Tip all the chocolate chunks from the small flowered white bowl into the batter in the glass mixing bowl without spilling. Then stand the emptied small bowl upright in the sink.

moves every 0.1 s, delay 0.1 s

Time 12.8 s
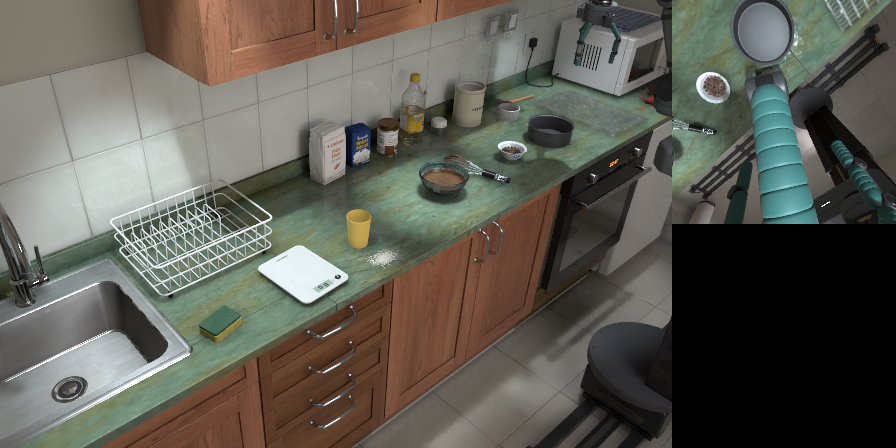C534 R721689791499600500576501565128e756618742

hold
B500505500
B500519500
B500534500
B500545500
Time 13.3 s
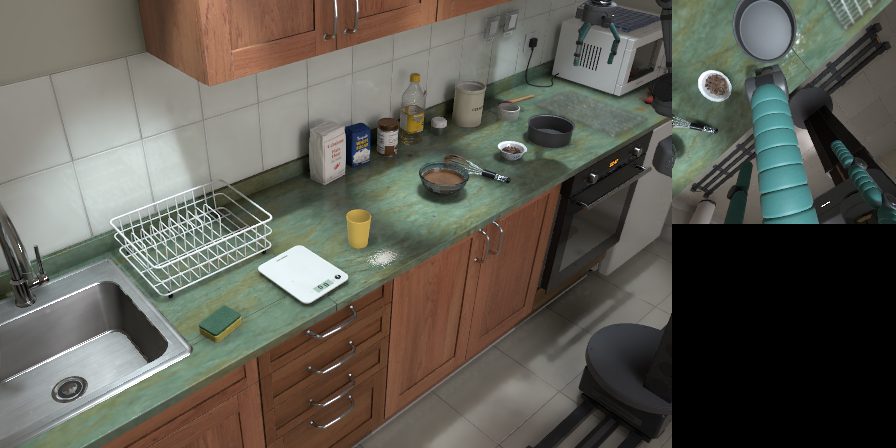C534 R717689787499600499576502565128e750618738

B499546500
B499537500
B500520500
hold
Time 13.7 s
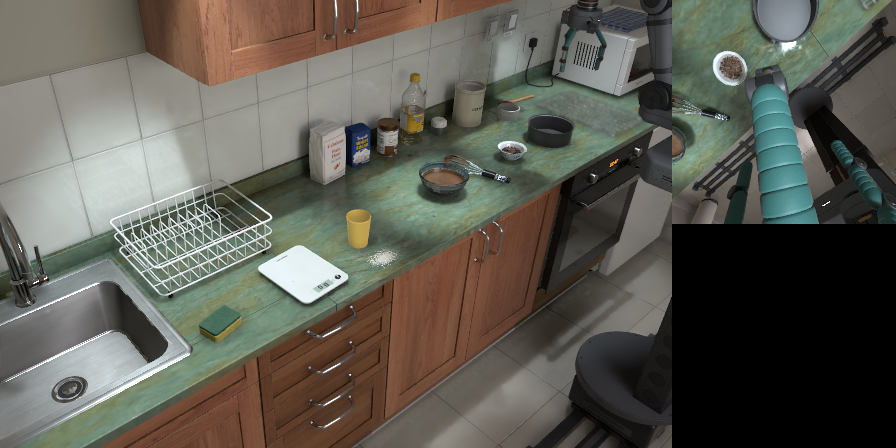C534 R703689775500600500576500565128e738618727

hold
hold
hold
hold
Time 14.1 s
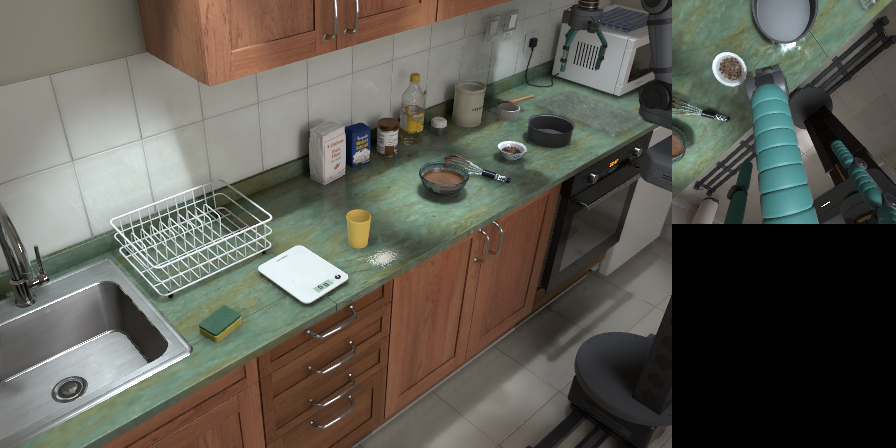C534 R704689776499600500576501565128e739618727

hold
hold
hold
hold
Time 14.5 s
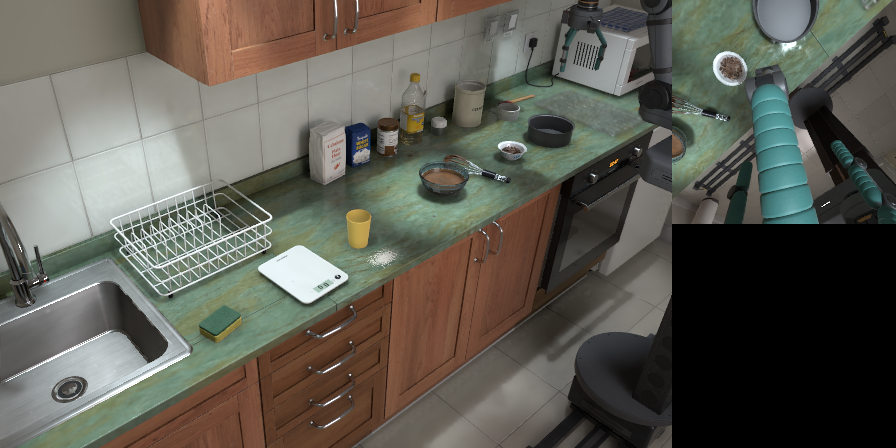C534 R704689776499600500576501565128e738618727

R499501500
R496505501500502500500
R491510502500504500500
R483520504500508500500
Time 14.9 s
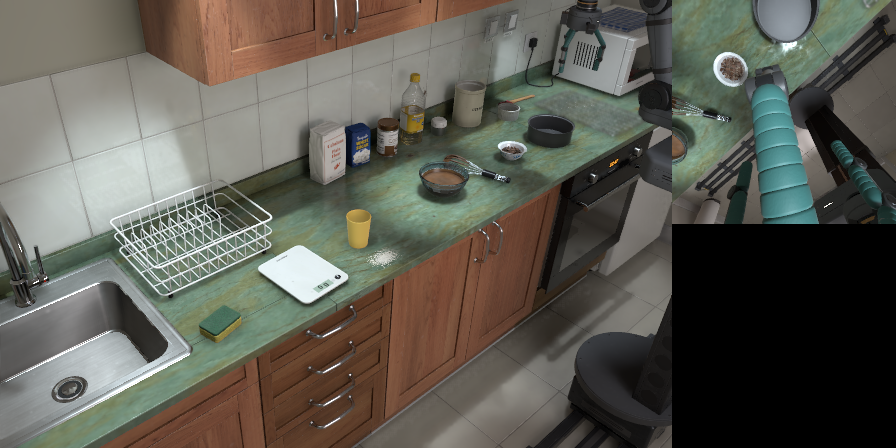C534 R702691777499600500578501563128e737619728

R475528506500511500500
R472534507500513500500
R471537508501514500500
R472537507501515500500
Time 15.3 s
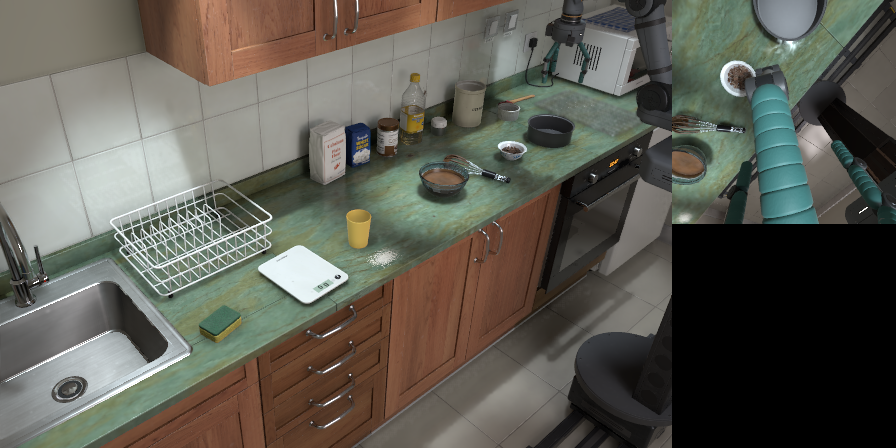C534 R691705779500600499588500547128e727623733

R473537507501516501500
R475537507501517501500
R477536507501516501500
R478535506501516501500
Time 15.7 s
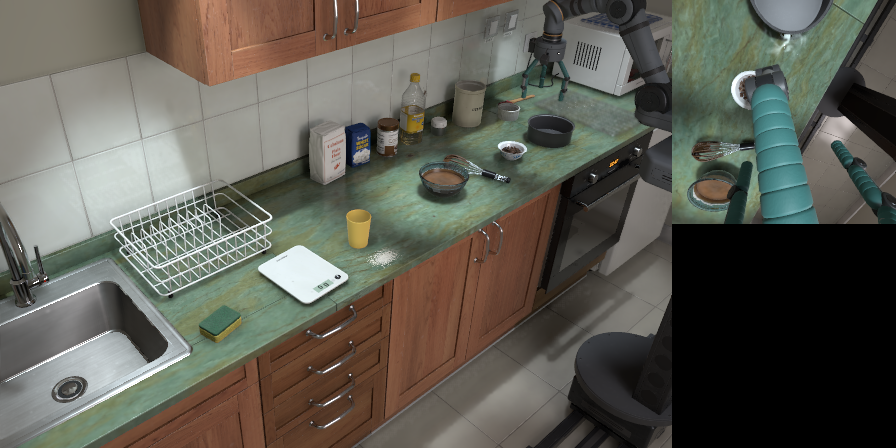C534 R680722782500600499597500524128e717631739

R480535505501517501500
R482534505501517501500
R484534504501517501500
R486533504501517501500
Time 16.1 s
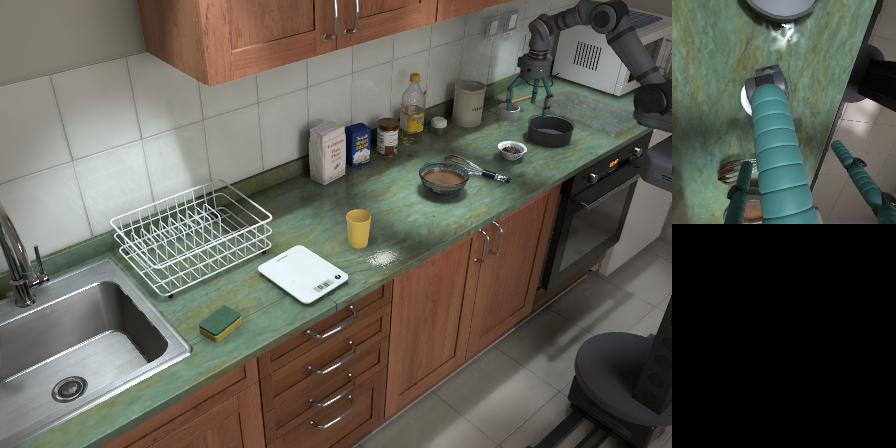C534 R673737784500600499600500499128e709639743

R488532504501518500500
R489531503501518500500
R490531502501516501500
R492535503501509501500
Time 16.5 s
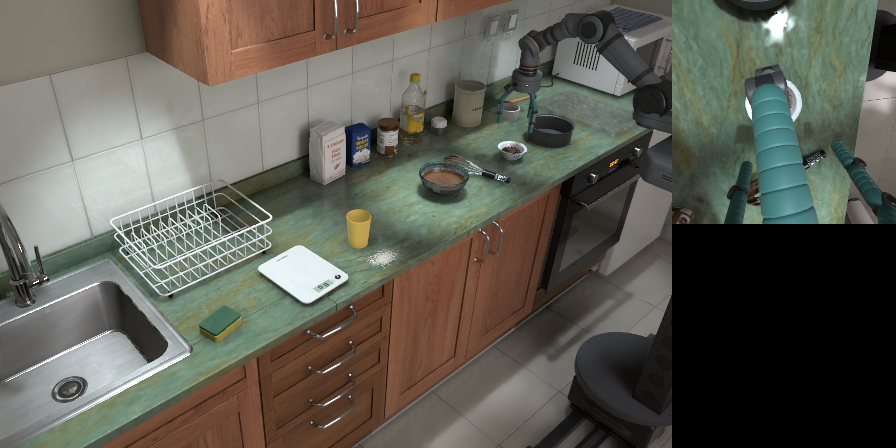C534 R668751785500600499596499473128e703648746

R493539502
R495532501
R498520501
R500508501
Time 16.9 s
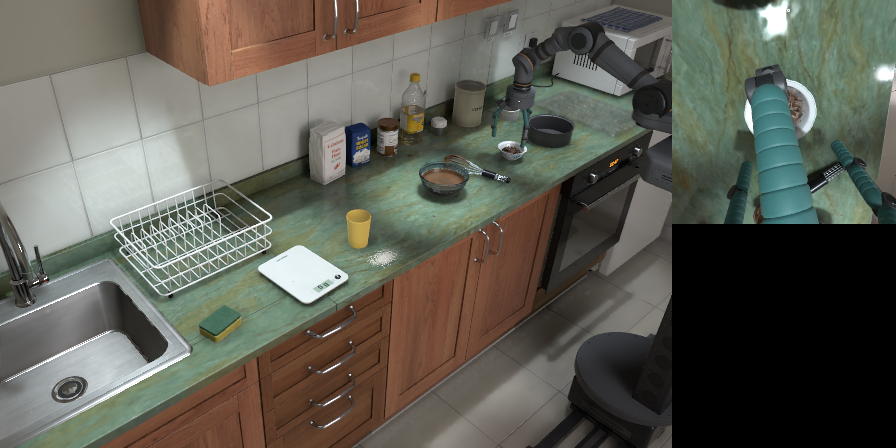C534 R666764785500600499596499471128e699657749

hold
R500500500
hold
R500501500
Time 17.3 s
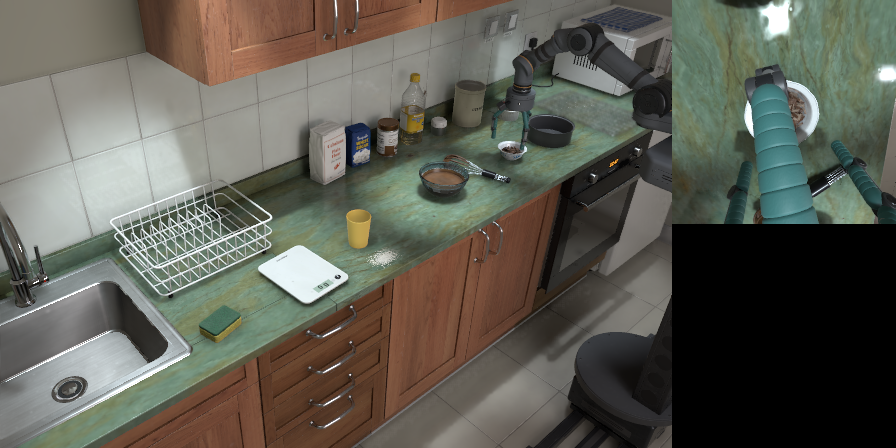C534 R666765786500600500596500471128e699657749

R500506500
R500512501500501500500
R500520502
R500525502
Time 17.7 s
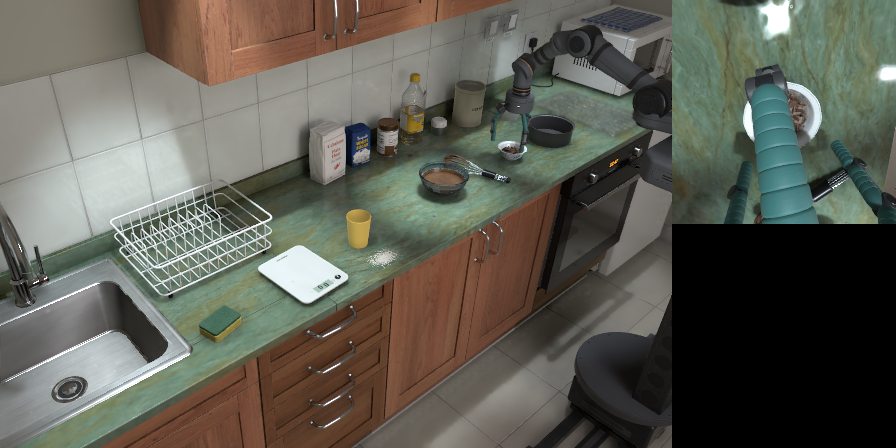C534 R666770786500600500595500470128e698661750

R500522502
R500516501
R500508500
hold
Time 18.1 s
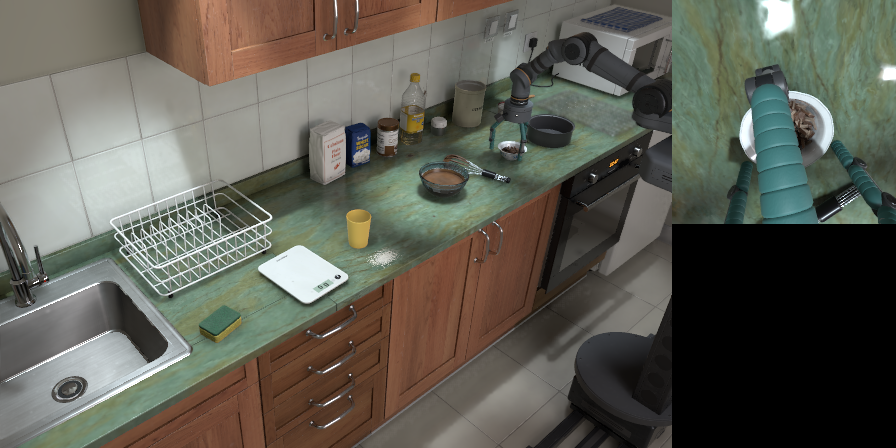C534 R666777786500600500595500470128e697666752

hold
R500499500500500500462
hold
hold
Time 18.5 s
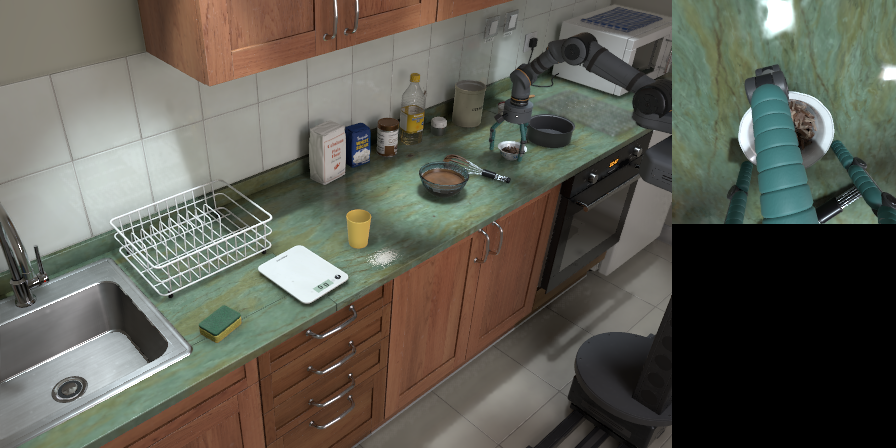C534 R666777786500600500595500470124e697666752

hold
hold
hold
hold
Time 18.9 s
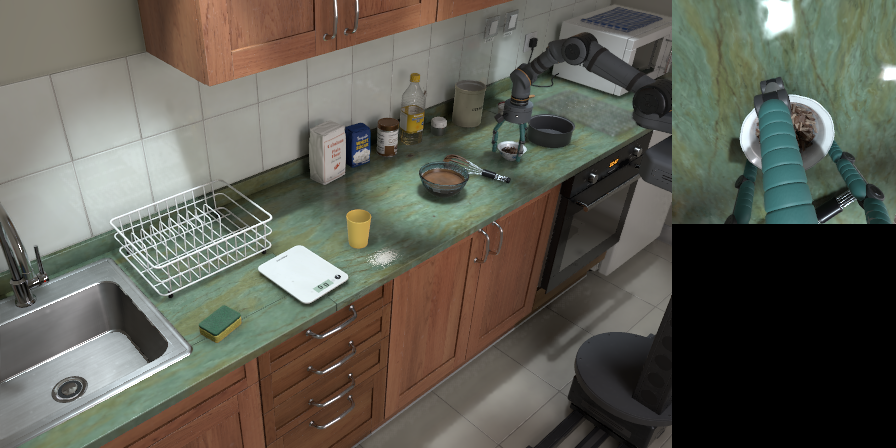C534 R666777786500600500595500470106e697665752

hold
hold
hold
hold
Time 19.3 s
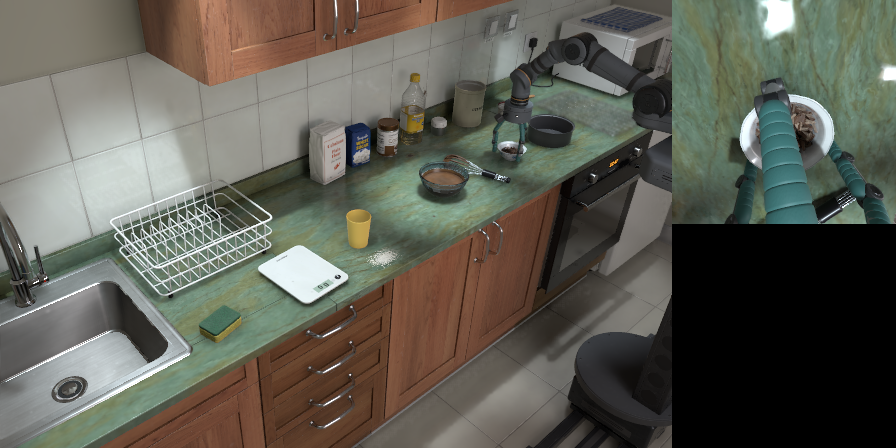C534 R666777786500600500595500470105e697665752

hold
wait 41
R500496500
R499489500
R498476499
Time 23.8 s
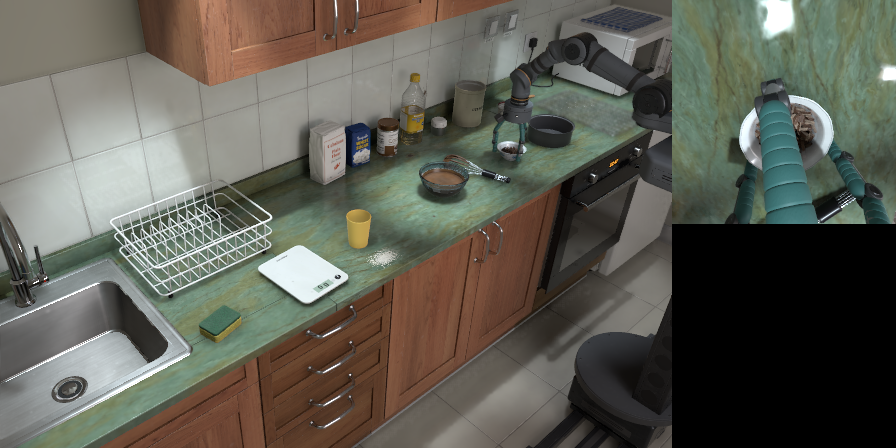C534 R666776786500600500595500470104e697664751

R496467497
R493464493
R491468491
R491476492
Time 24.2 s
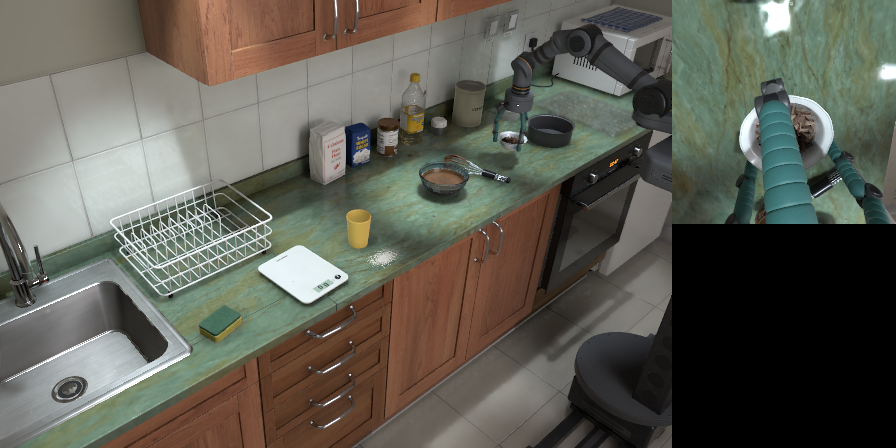C534 R664762784500600500595500470104e698655747

R493486494
R496494497
hold
hold
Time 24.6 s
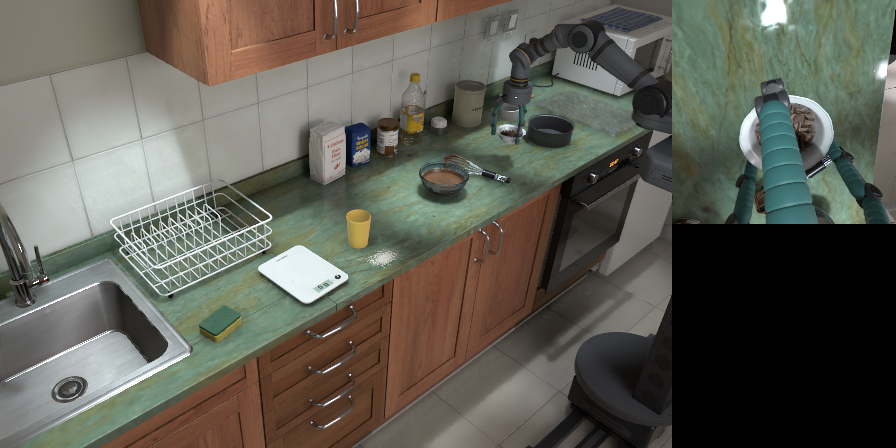C534 R661757782500600500595500470104e698654745

hold
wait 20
R496498496
R490496492
R479493485501500501500
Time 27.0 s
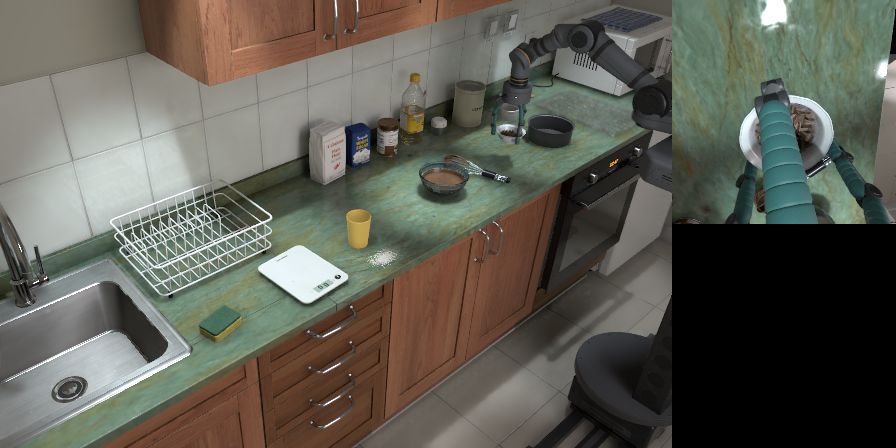C534 R660757781500600500595500470104e697654744

R470491479502500503500
R462491474502500505500
R459492472502501506500
R458493471502501507500
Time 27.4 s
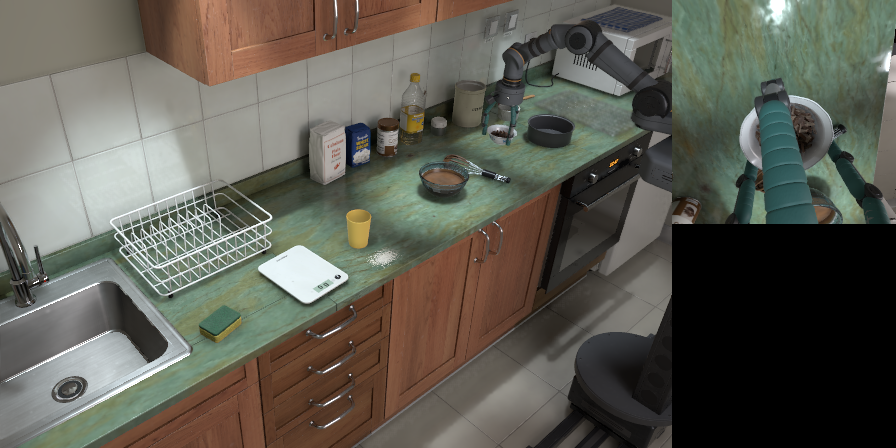C534 R647753772495600502595505470104e691652736

R457494470503500509500
R457495470503501510500
R457495470503501511500
R457496471504500511500
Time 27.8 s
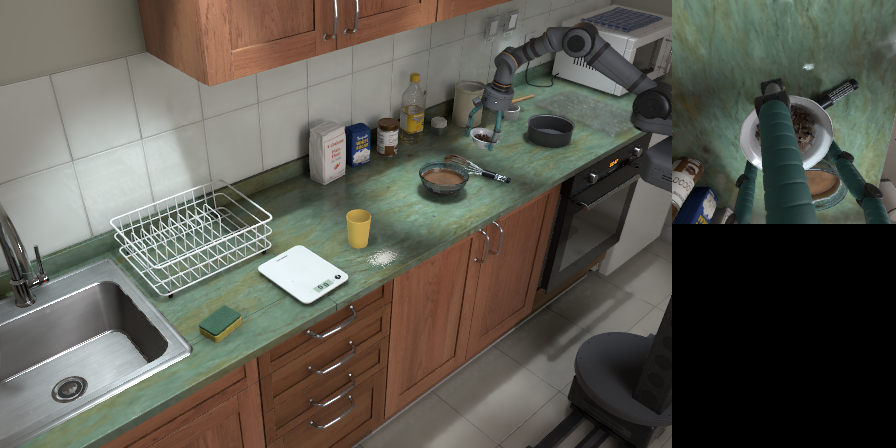C534 R628751759482598506593519469105e686650725

R457498472504500512500
R458499471504501513500
R459499472505501514500
R460499473505500515500
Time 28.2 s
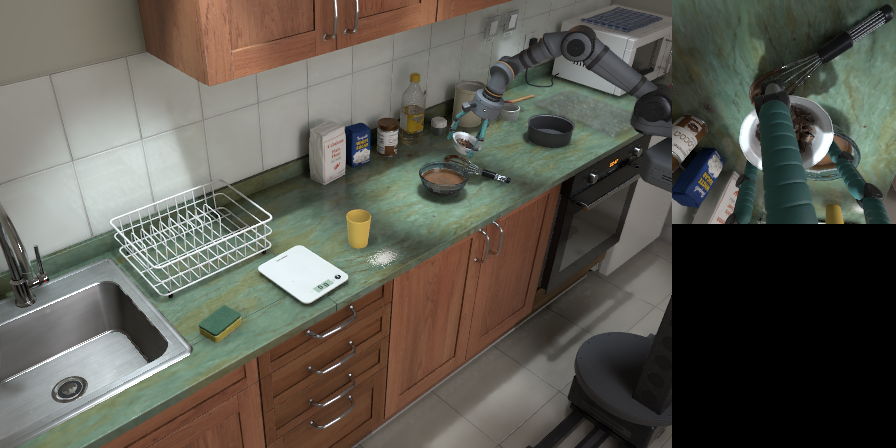C534 R610751746465593512588537469105e681650714

R461499474505500515500
R464500476506500516500
R465501477506499516500
R469501479506499516500
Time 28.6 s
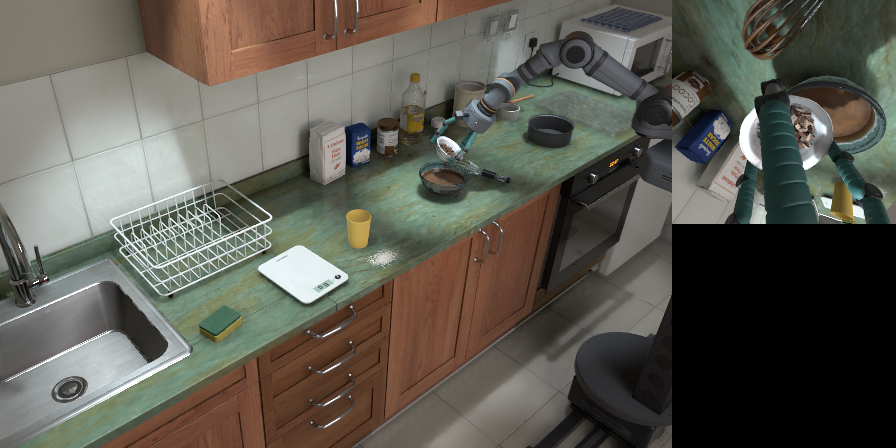C534 R593751735445581519576559473105e676653704

R472502482506500516500
R477502486506500516500
R482502488505500514500
R488501493503500510500
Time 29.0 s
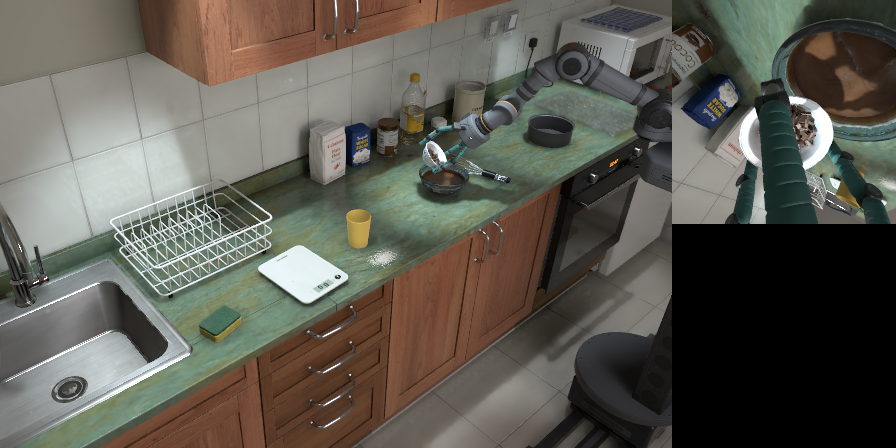C534 R582752727427564526560577479104e672659697

R493500496502500506500
hold
hold
hold
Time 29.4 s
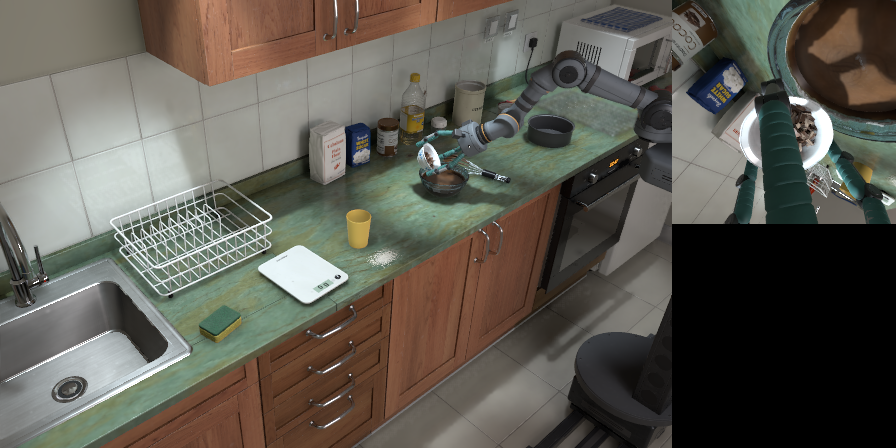C534 R579752726423557527554582481104e671662696

hold
hold
hold
hold
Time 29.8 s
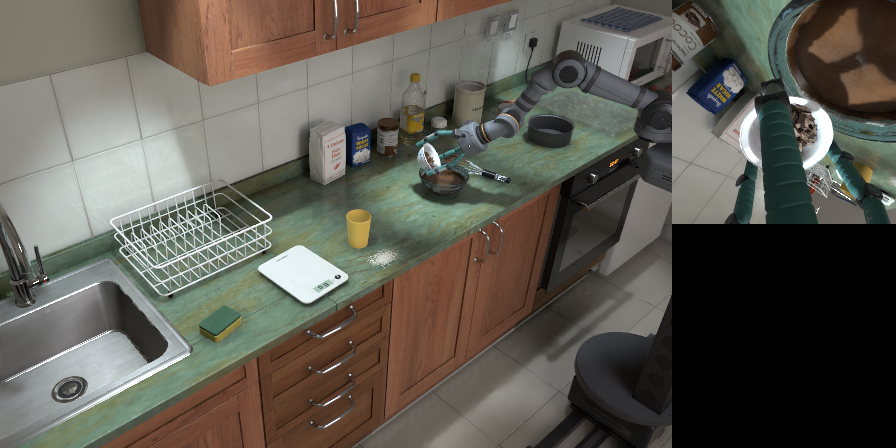C534 R579752726423558527554582481104e671662696

hold
hold
hold
hold
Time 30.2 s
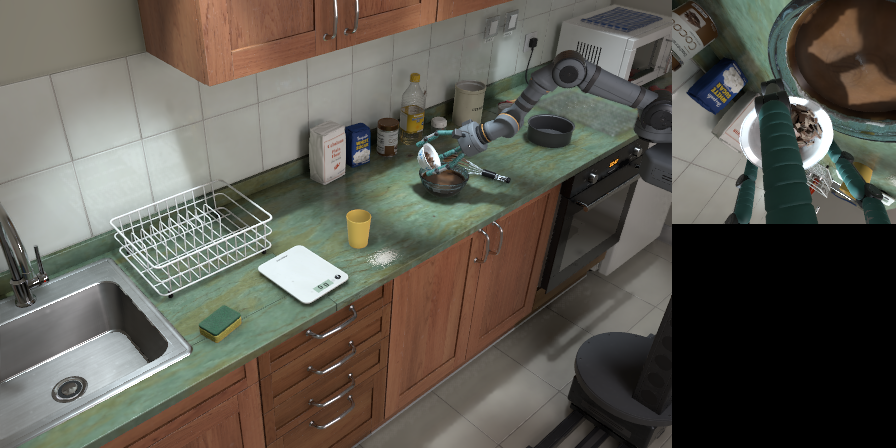C534 R579752726423558527554582481104e671662696

hold
hold
hold
hold
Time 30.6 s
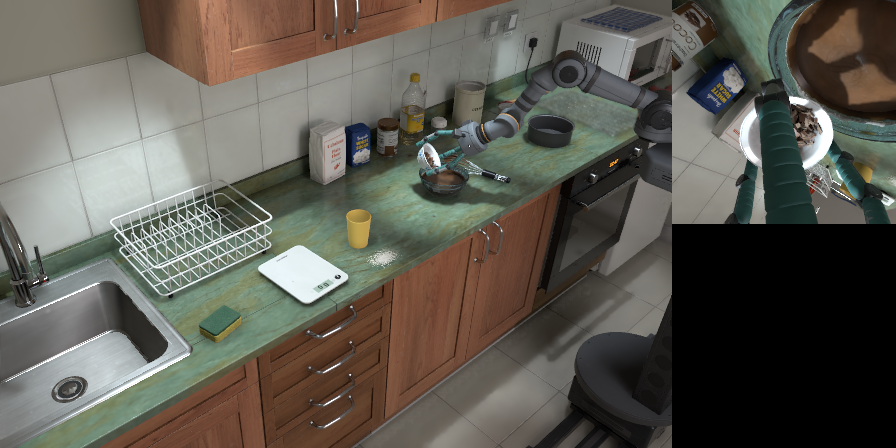C534 R579752726423558527554582481104e671662696

hold
hold
hold
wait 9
R501500499501500503500
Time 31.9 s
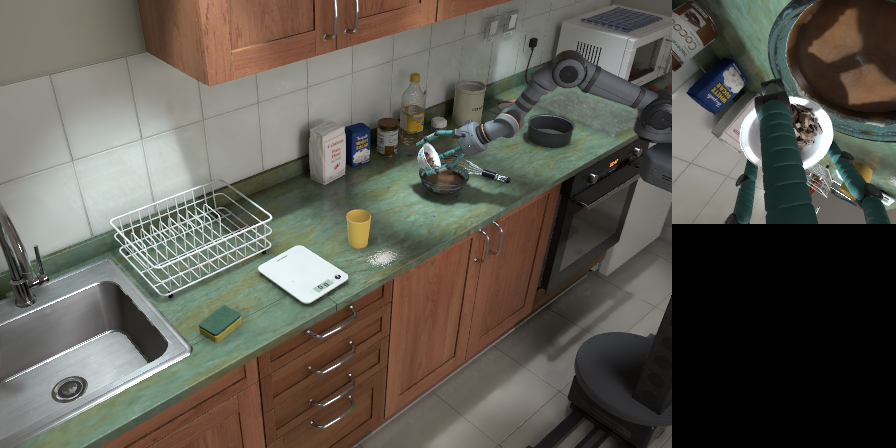C534 R579752726423558527554582481104e671662696

R502500499502500506500
R504500500503502510500
R506500500505503513500
R507501500506503514500
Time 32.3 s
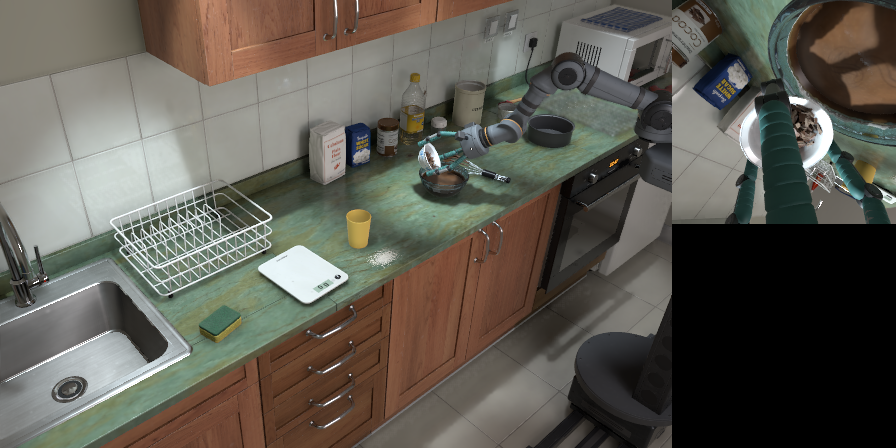C534 R580752726417548530545588483104e670666695

R507501500505503513500
R505500501504503511500
R504499501504503509500
R504498500504502507500
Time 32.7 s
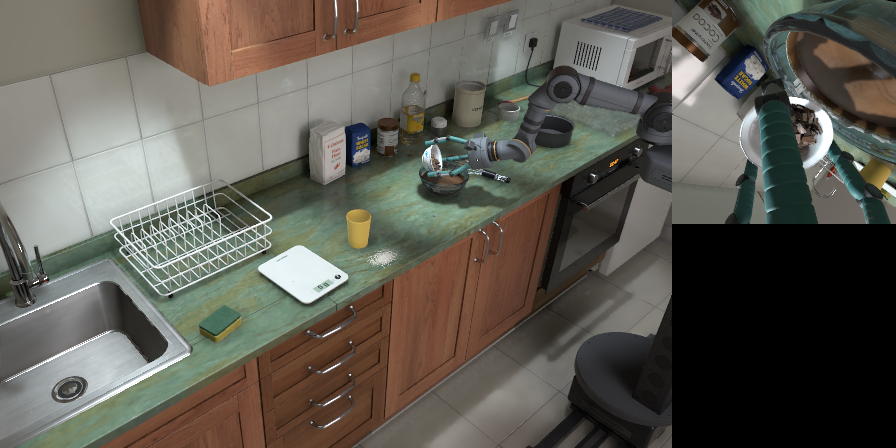C534 R583753726412530537527595488104e668675693

R505499500503502506500
R504499499502502505500
R504498500502503505500
R504497499503502505500
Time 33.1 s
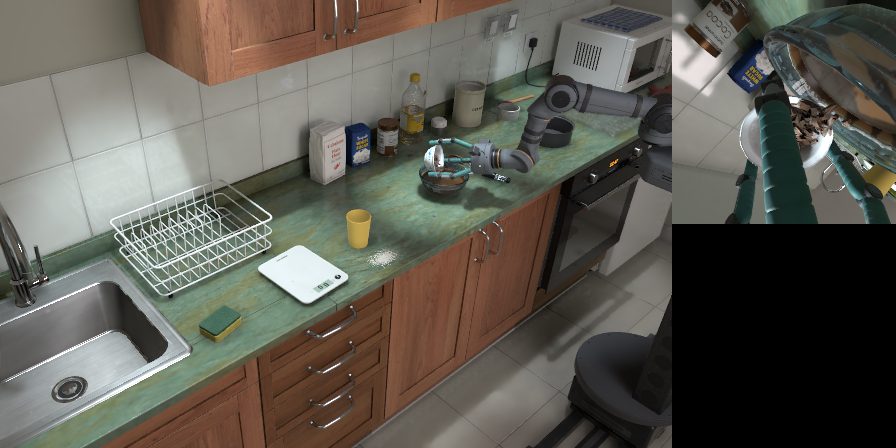C534 R585752726411521541519598491104e667680691

R504498498503502506500
R504498500503503506500
R504498499503502505500
R504497498503502505500
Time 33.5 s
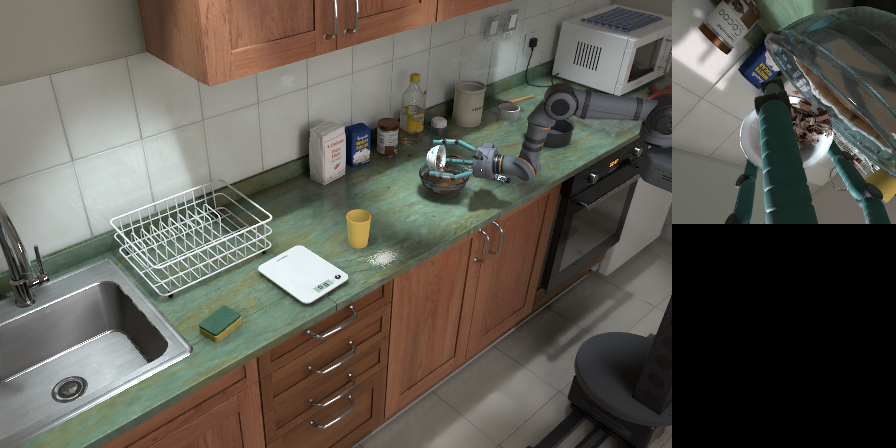C534 R587751726411511545510599495104e667686688

R505498498502502506500
R504498498503502506500
R504498498503503505500
R505497498503503505500
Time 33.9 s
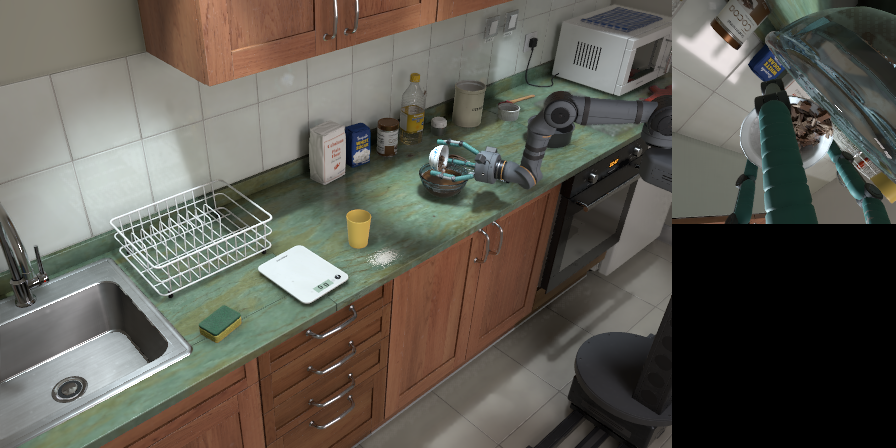C534 R589751725412503548502600499104e668691685

R505496497503502505500
R505496498503502505500
R504496498503502506500
R504497498503502506500
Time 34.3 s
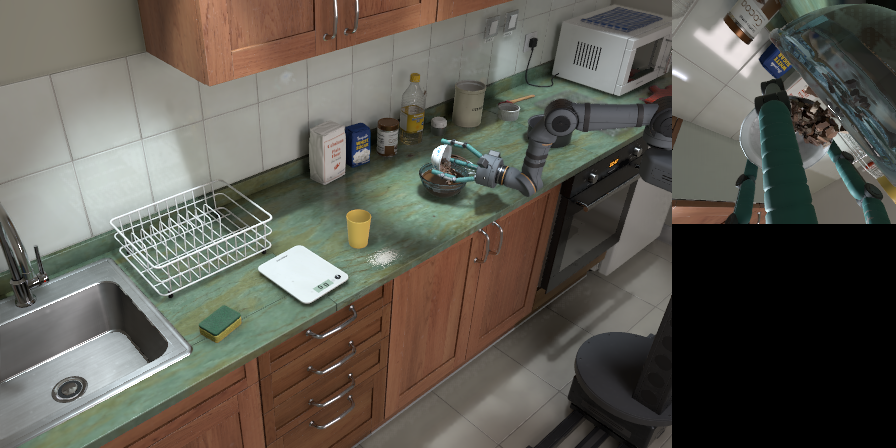C534 R591749724414494550495600503104e669696683

R504497497503502505500
R505497497503502505500
R505497497503502505500
R505497497503502505500
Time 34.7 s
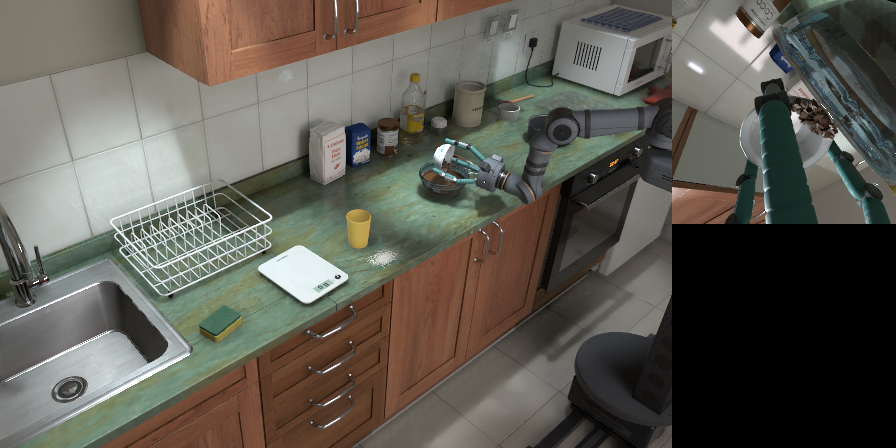C534 R593748723416485552487599508104e670702680

R504497496504502505500
R505498497504502506500
R505497497504502506500
R505497496504501506500
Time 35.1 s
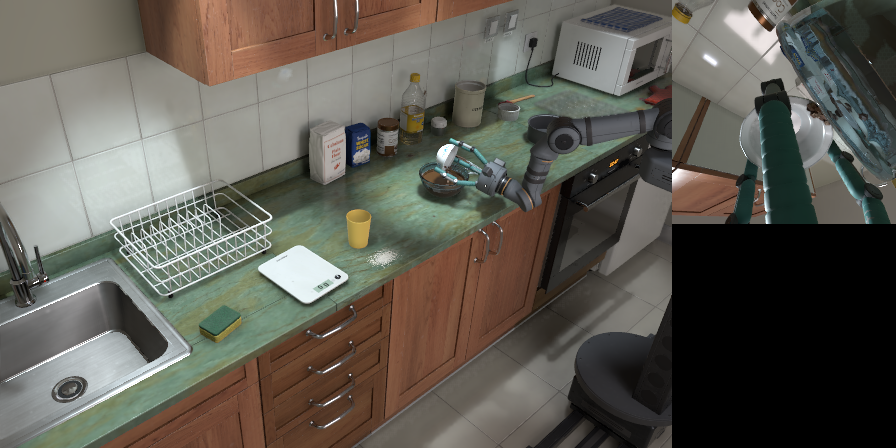C534 R595747721419475554479597514104e672709677

R504497496504501506500
R504498497504502506500e503518497
R505497496504502506500
R505497497505501506500
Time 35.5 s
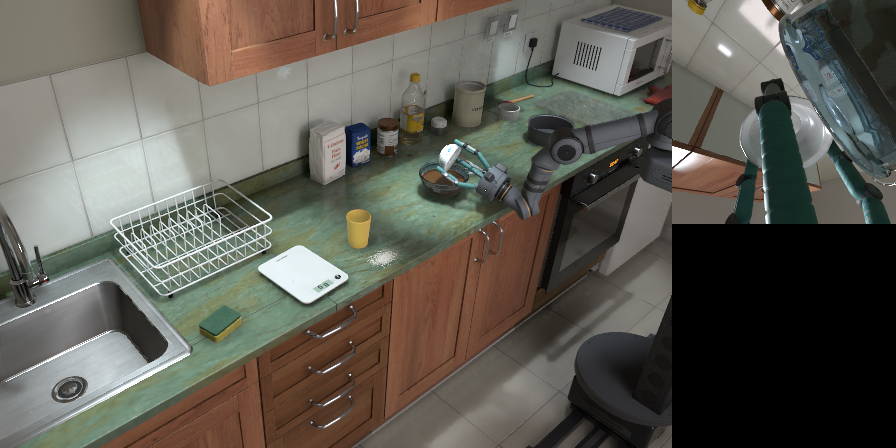C534 R597746720423465554471594520104e674716676

R505496496505501507500
R505495496505500507500
R504493496504500506500
R503494499503500504500
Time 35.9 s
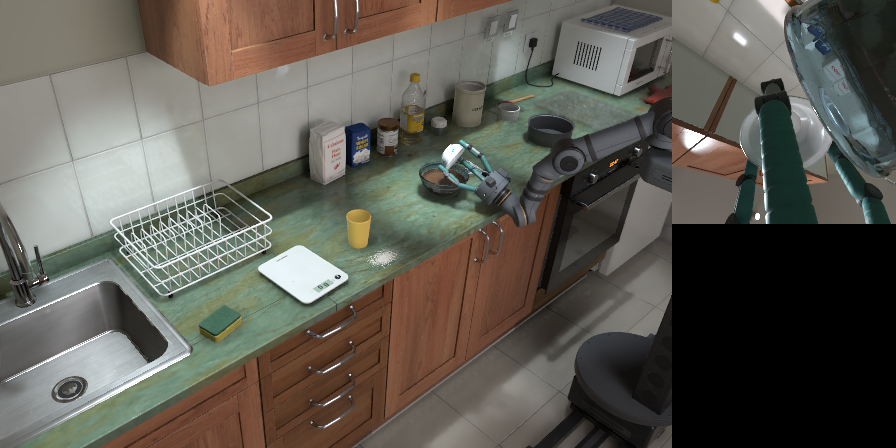C534 R599744718428454552462589527104e677724675

R502496499502500502500
R501498499501500501500
hold
hold
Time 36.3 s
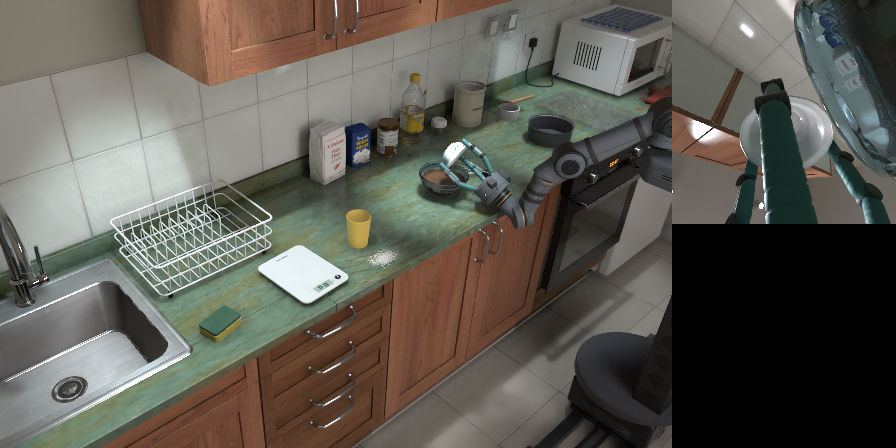C534 R600742718429450551460587529104e678726675

hold
R499500500499499499500
R499500500497498496500
R499500500495496492500
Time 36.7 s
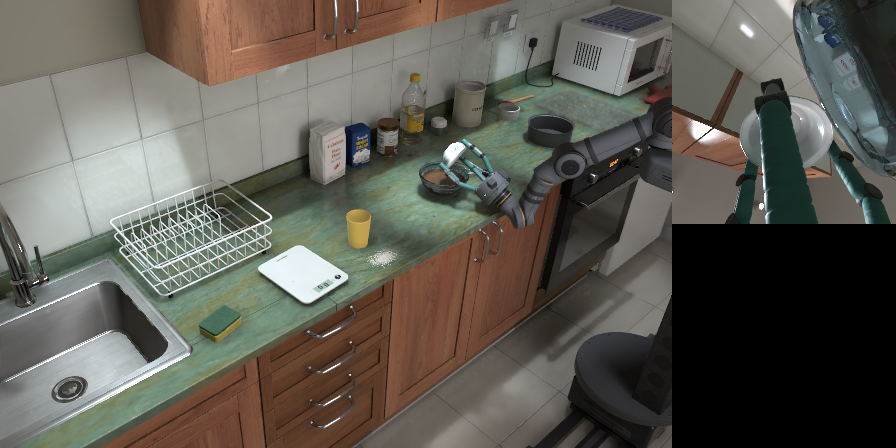C534 R600742718428452550461588528104e677722676

R499500500493494489500
R498500500492493488500
R497500501491493486500
R496500501492494485500
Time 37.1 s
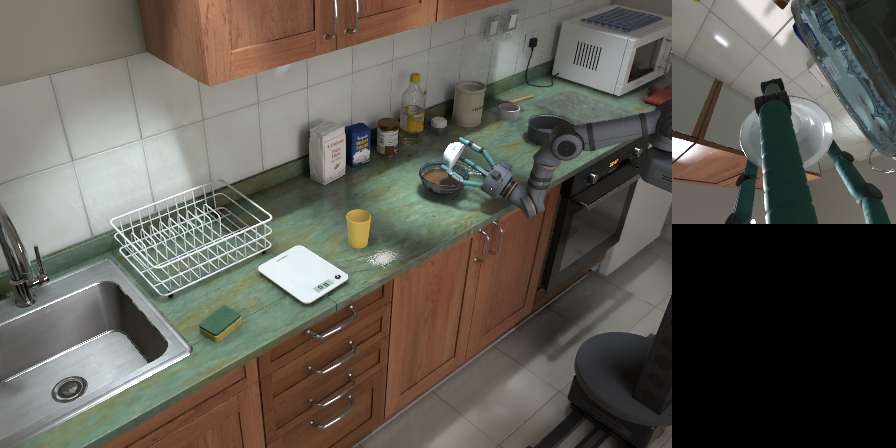C534 R599743718417471547475596515104e672703680

R496500501492494485500
R496500500492494485500
R496500501493494484500
R496499500493494484500
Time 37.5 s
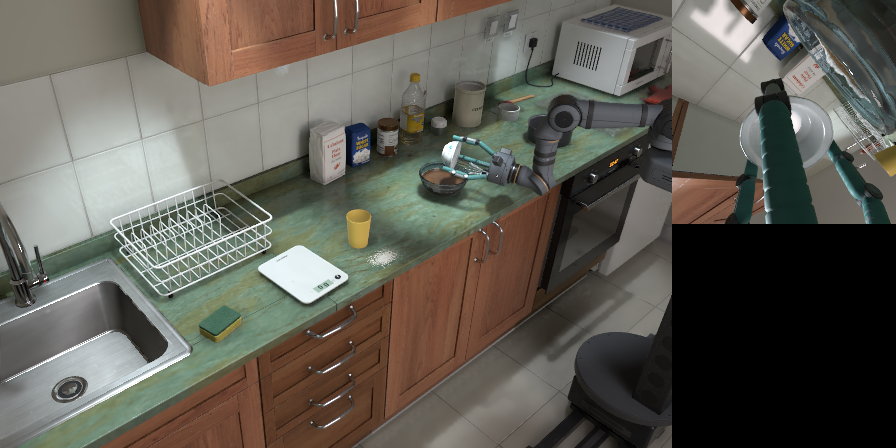C534 R597743718409497542497600501104e669683686

R496499500493494484500
R497499500493495484500
R498498501494496483500
R498498500494496483500
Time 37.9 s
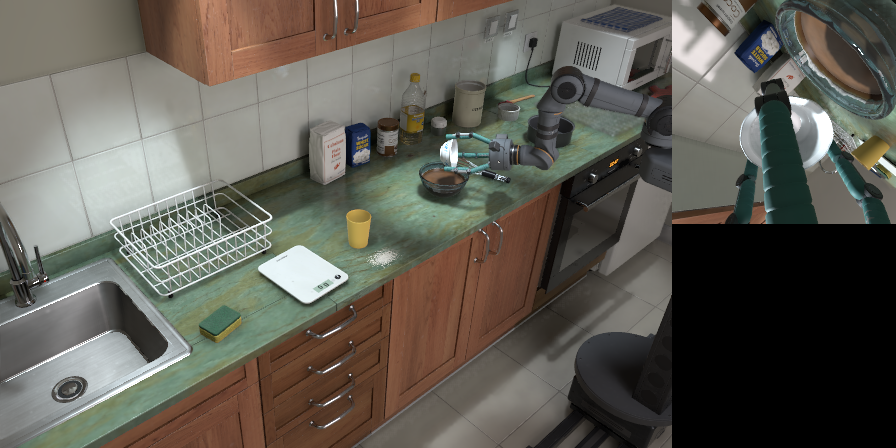C534 R595742718409523534521597492104e671664691

R500499500494496483500
R503499500494497483500
R506498499494497482500
R511498498494497482500
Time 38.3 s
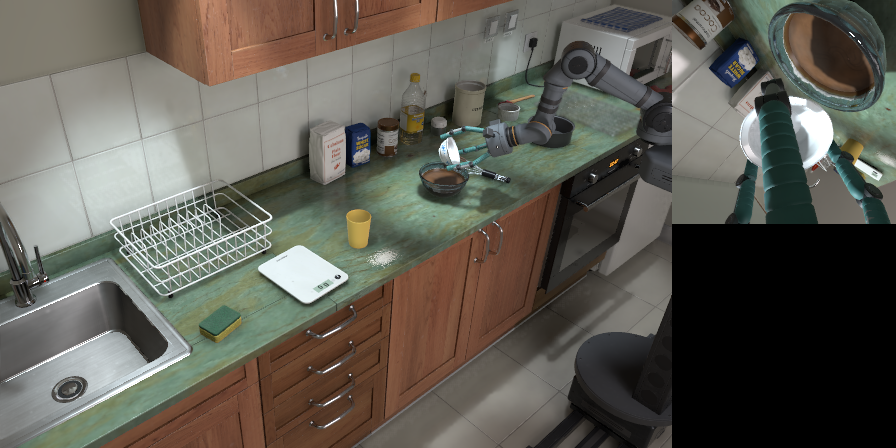C534 R595742718416548526546588486104e678648693

R515498498495498482500
R519499498495499482500
R521499497495500482500
R523498497495500482500
